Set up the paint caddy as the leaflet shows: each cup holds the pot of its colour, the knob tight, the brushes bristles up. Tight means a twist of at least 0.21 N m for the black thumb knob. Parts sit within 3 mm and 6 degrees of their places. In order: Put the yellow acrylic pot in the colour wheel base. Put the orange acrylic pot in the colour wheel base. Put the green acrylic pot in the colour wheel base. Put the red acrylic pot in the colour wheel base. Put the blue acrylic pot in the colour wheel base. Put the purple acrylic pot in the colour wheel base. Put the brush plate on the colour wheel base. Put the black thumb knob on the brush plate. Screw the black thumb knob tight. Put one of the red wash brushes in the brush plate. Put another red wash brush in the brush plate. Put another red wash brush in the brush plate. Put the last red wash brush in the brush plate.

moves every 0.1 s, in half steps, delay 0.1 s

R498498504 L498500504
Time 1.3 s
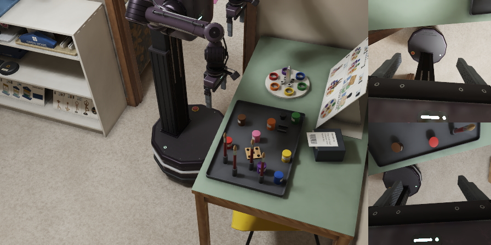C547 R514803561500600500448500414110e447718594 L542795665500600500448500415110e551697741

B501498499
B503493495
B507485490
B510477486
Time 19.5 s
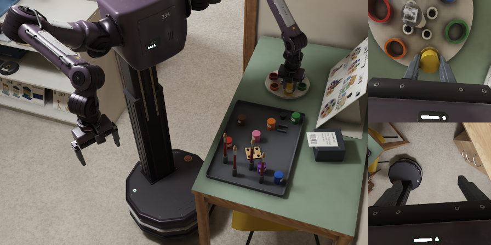C547 R419762463500600500418500443110e371676520 L602856625505599512591501459035e569732657

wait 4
L499498502500500500512
hold
L497498501
hold
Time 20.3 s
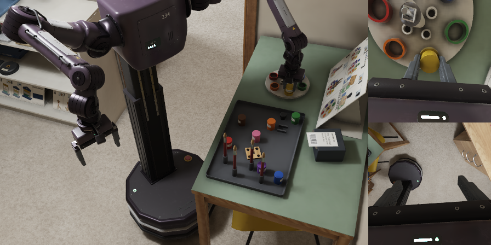C547 R419762463500600500418500443110e370676520 L602856625505599512591501459035e569732657

hold
hold
hold
hold
L498484499
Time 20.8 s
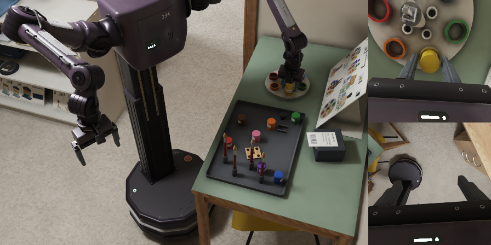C547 R419762463500600500418500443110e370676520 L602856625505599512591501459047e569732657

L497466497498500499500
L495450496
L492440492
L489434478
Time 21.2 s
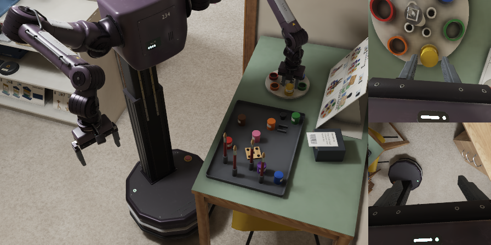C547 R419762463500600500418500443110e370676520 L602851624505599511591500458047e567730661

L482436460
L472444437500496500500
L466454419502494501505
L460470408502494501500
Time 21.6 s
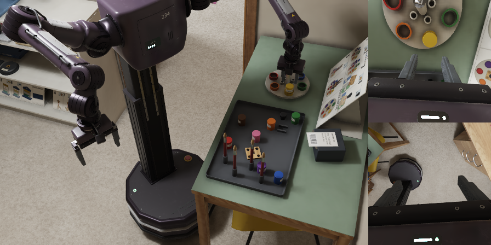C547 R419762463500600500418500443110e371676520 L598836615505599511591500460047e566728663

L457484406503492499500
L454492407503490499500e530504411
L449498408505488498500e527502403
L447508413508486497500e521510392
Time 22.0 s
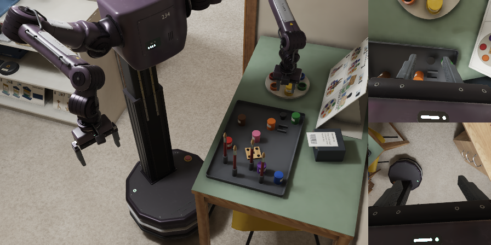C547 R419762463500600500418500443110e371676520 L589832594505599513594500465052e572729649

L445520419510486498500e512520388
L447536428510486498500e502526390
L456550443507488499500e494530400
L469550465505492498500
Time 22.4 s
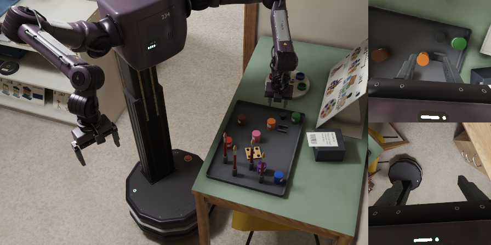C547 R419762463500600500418500443110e370676520 L578837576505598521597500476052e575732625

L481542483503496499500
L492532499
L498520506500498500500
L500508504
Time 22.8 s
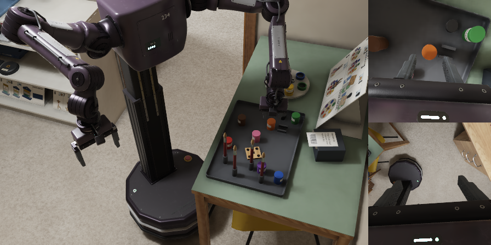C547 R418762463500600500418500443110e370677520 L573847570505597524598500480052e573738615

L499502502
hold
hold
hold
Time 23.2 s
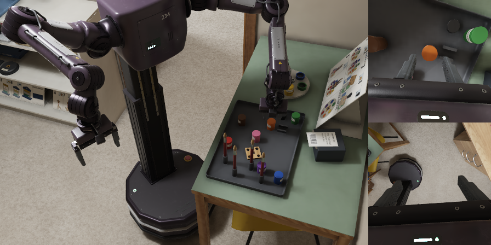C547 R418762463500600500418500443110e370677520 L573848571504597524598500480052e573738614

hold
L500498504
hold
L500500504
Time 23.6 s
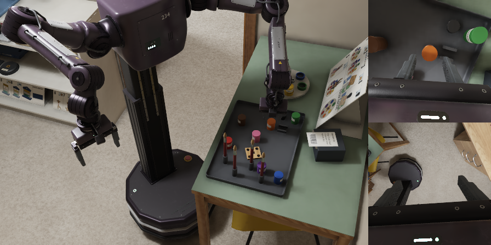C547 R418762463500600500418500443110e370677520 L573848571504597524598500480052e573738614

hold
hold
hold
L500510506
L499526508
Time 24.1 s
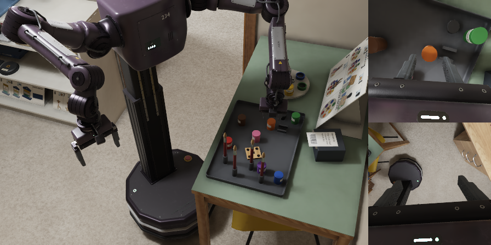C547 R418762463500600500418500443110e370677520 L573848571504597524598500480052e573738615

L500538511498502499500
L502540510
L501532509
L500520506
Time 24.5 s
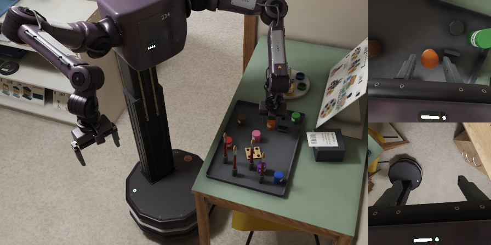C547 R418762463500600500418500443110e370677520 L573854573505597524598500480052e572742614

L500510506
hold
hold
L499498502500500500496
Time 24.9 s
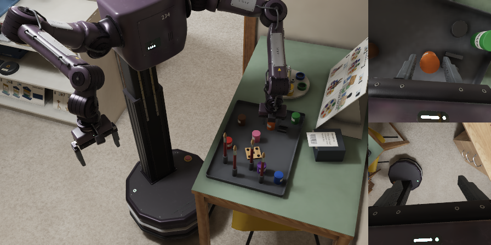C547 R418762463500600500418500443110e370677520 L573859573505597523598500479052e572743614

hold
hold
hold
L499498502500500500496
hold
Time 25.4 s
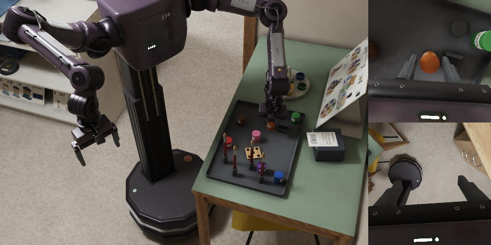C547 R418762463500600500418500443110e370677520 L573858573505597524598500479048e572743614

L499500502500500500496
hold
L499498502500500500496
L499498502
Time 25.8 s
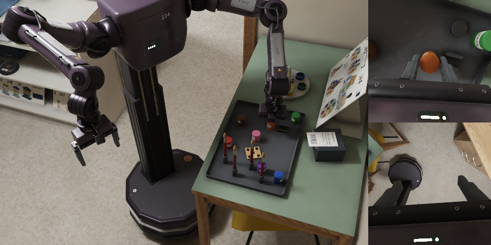C547 R418762463500600500418500443110e370677520 L573859573505597524598500479040e572743613

L499498502500498500496
hold
L499500502498500499496
hold
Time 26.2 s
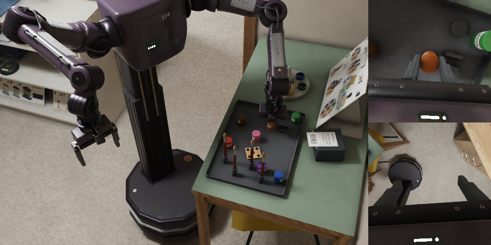C547 R418762463500600500418500443110e370677520 L573858573505597524598500480035e572743613

hold
hold
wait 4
L499486502
L500468504
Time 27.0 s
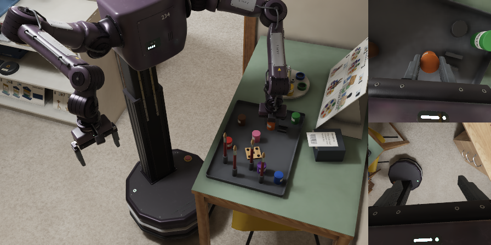C547 R418762463500600500418500443110e370677520 L573858573505597523598500480035e572743614

L504448521
L508436542
L514436566497498501500
L516446587497496503500
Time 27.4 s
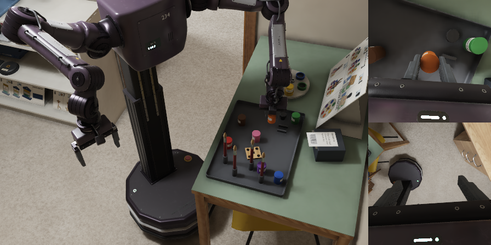C547 R418762463500600500418500443110e370677520 L574850576505597523598499480035e574738622

L520462599497496503500
L520476603497496501500
L521486606500496500500
L522490604500494500500
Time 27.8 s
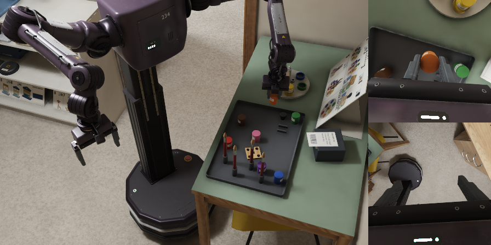C547 R418762463500600500418500443110e370677520 L578840595503598520598500482035e573731646

L519496605502492501500
L519504605504492500500
L519520596504492500500
L515534584504492500500
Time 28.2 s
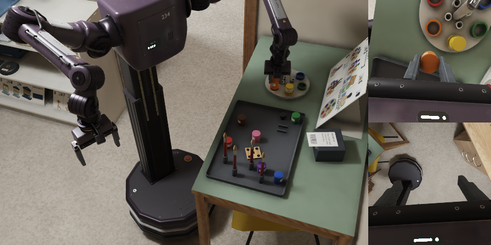C547 R419762463500600500418500443110e371677520 L583839621502598522599501488035e566729664

L512538561
L506538537501498498500
L501528518
L499518508
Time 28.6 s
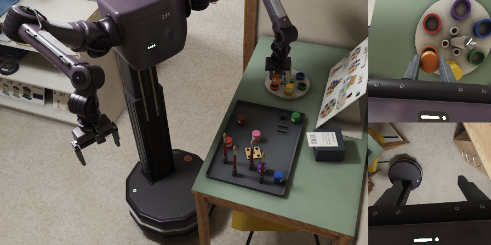C547 R419762463500600500418500443110e371677520 L586847635501597524600501492035e564728668

hold
hold
hold
hold
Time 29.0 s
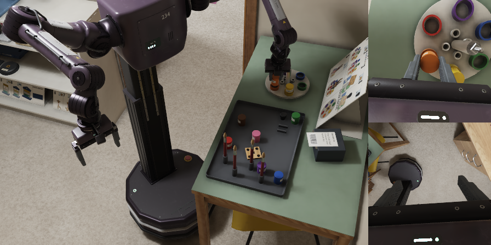C547 R419762463500600500418500443110e371677520 L586850636502597524600500492035e564729667

hold
L498500499
L498502499
L497506501
L499506502
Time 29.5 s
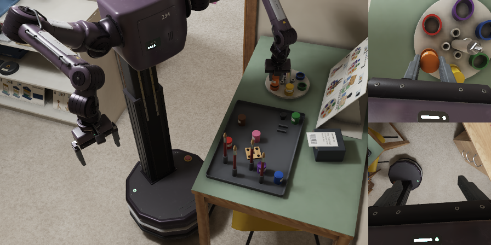C547 R419762463500600500418500443110e371677520 L586850636502597524600500492035e564729667

hold
L497500501
hold
hold
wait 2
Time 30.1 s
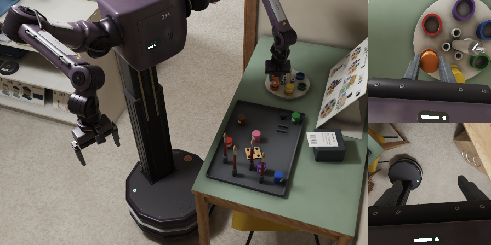C547 R419762463500600500418500443110e371677520 L587851636502597524600500492035e565729666

L496498500
hold
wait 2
L500502500
L500508500501500498500
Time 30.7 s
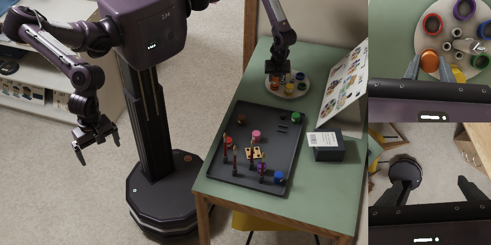C547 R419762463500600500418500443110e371677520 L586851636502597524600500492035e565729666

L497512501
L497514501
L499514502
L499514502
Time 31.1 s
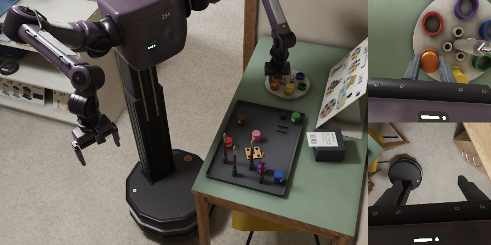C547 R419762463500600500418500443110e371677520 L586854636502597524600500492035e566730664

hold
hold
hold
L497500501500500500512
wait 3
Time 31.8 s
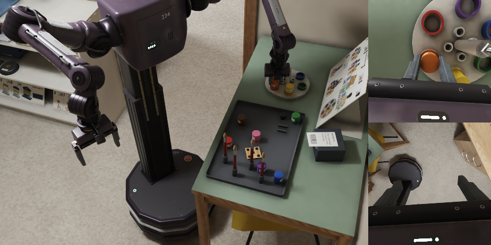C547 R419762463500600500418500443110e371677520 L586856636502597524600500492035e566731663

hold
hold
L500498500
hold
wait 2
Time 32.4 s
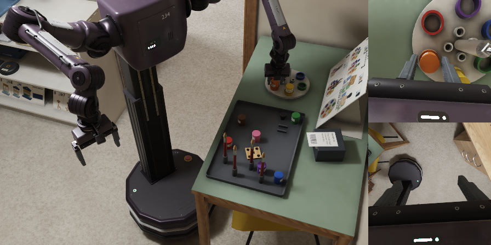C547 R419762463500600500418500443110e371677520 L586856636502597524600500492047e567731663

L497484497
L496468494
L497454492
L497444486
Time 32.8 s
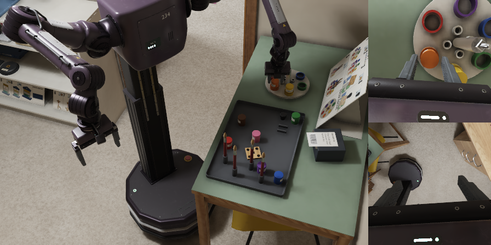C547 R419762463500600500418500443110e371677520 L586853635502597524600500492047e566730664

L501442472497498501500
L504448458496496500500
L512454436493492501500
L520462415488486502506
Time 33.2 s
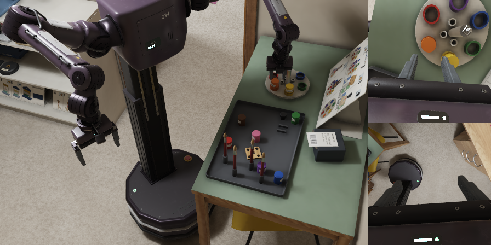C547 R418762463500600500418500443110e371677520 L587841629502598522600500493047e564728668

L528474406489484500500e532504444
L532484403494484500500e538500425
L532490403498482499500e536504409
L530494406502480501500
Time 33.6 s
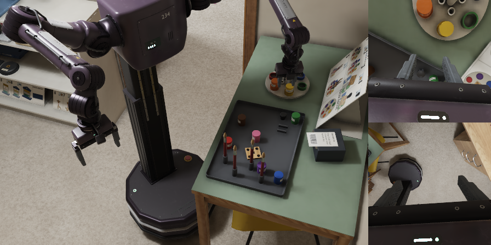C547 R419762463500600500418500443110e371676520 L594835606499599515600500507053e570728656

L526502407506478500500
L523510408508478501500
L516528420508480501500
L510544439508482501500
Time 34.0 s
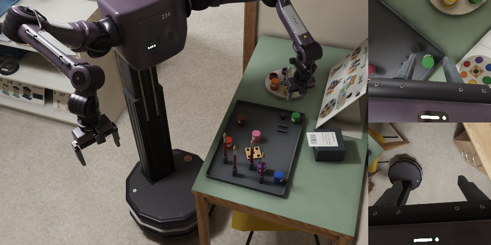C547 R419762463500600500418500443110e370676520 L600836585495598519597501523053e575732632

L506546464504488500500
L502540484503494499500
L499528497
L499518502500498500500
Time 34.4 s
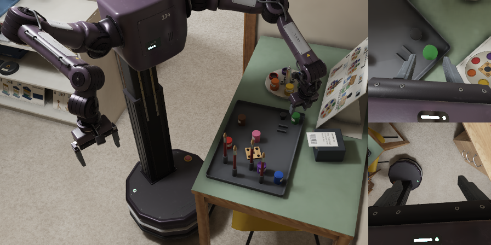C547 R419762463500600500418500443110e370677520 L601846577492597523595500531053e573739615

L501508503
hold
hold
hold
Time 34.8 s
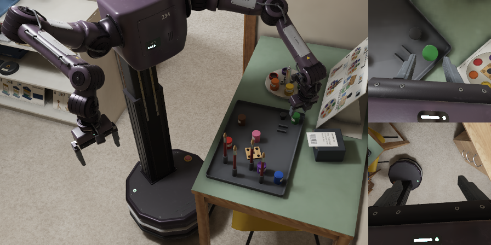C547 R419762463500600500418500443110e370677520 L602848577492597523595500532053e573740613

L497498503
hold
L498504504
L497518507
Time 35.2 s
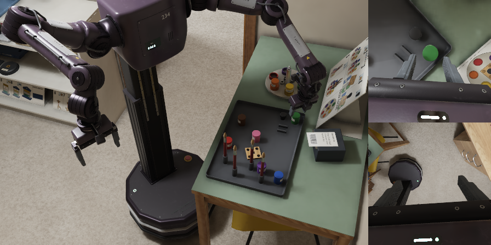C547 R419762463500600500418500443110e370677520 L601848577492597523595500532053e573740613

L497520507
L498510504
hold
hold
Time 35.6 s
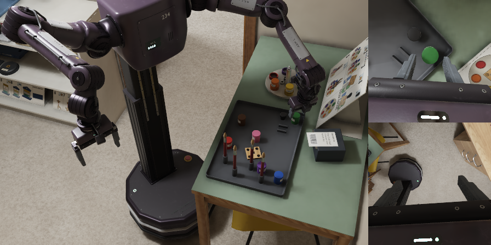C547 R419762463500600500418500443110e370677520 L601851578492597523595500532053e572742613

hold
hold
L498498504
hold
L498498504
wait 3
L497518507
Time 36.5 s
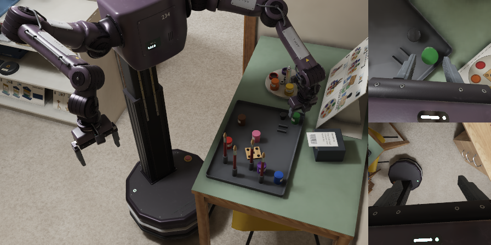C547 R419762463500600500418500443110e370677520 L601851578492597523595500532053e572742613

L495536511
L495534511
L497520507
L498508504
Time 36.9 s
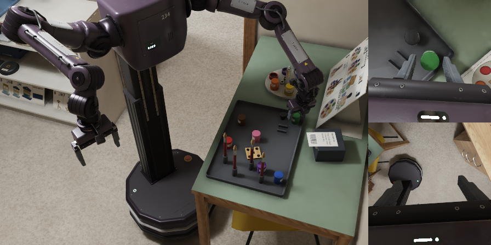C547 R419762463500600500418500443110e370677520 L601857580492597523595500532053e571745612

hold
hold
L497498503498500499496
hold
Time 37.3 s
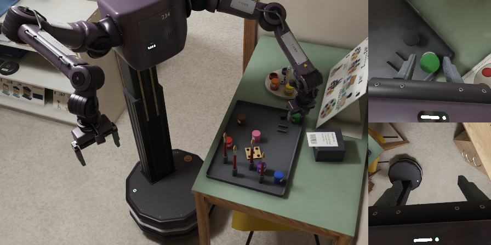C547 R419762463500600500418500443110e370677520 L601858580492597523595500532053e571746612

hold
L499498502
L499498502500500500496
hold
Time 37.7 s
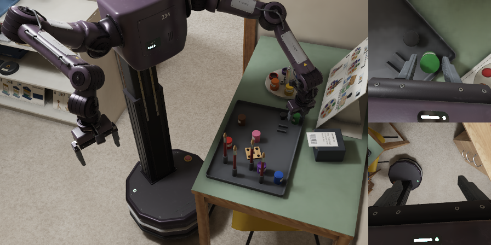C547 R419762463500600500418500443110e370677520 L601858580492597522595500532049e571746613

L497498501500500500496
hold
L498498504501500498496
L498498504
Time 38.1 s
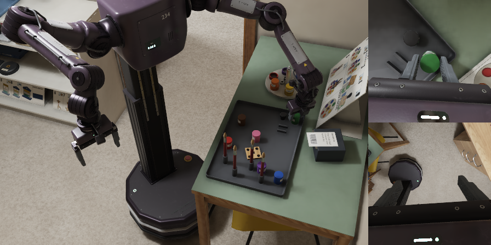C547 R419762463500600500418500443110e370677520 L601858580492597522595500532041e571746612

L499498502500500500496
L497498501
L497498503500500500496
hold
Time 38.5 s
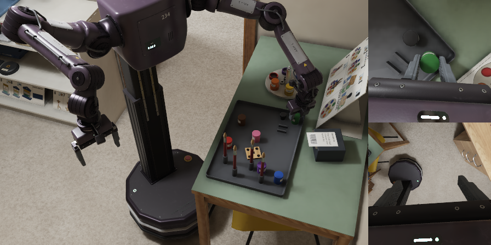C547 R419762463500600500418500443110e370677520 L601858580493597523595500532035e571746612

hold
hold
L497484501
L499464502
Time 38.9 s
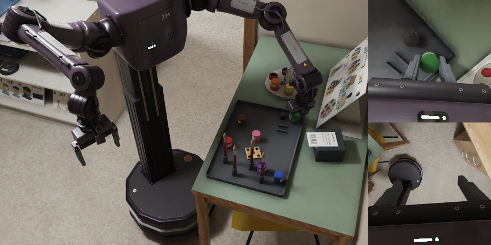C547 R419762463500600500418500443110e370677520 L601858580493597523595500532035e571746613

L503442508498494499500
L509428519498486499500
L518428540497478501500
L525436560496472500500
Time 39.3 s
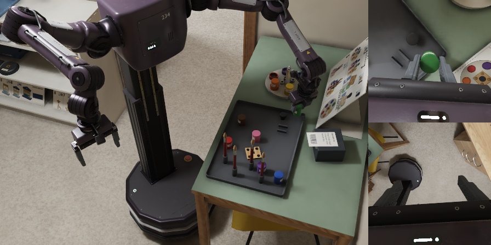C547 R418762463500600500418500443110e370677520 L603845583492597521592499538035e574739620

L530452579496468498500
L532468591498468499500
L534484596500468500500
L533494598500470500500
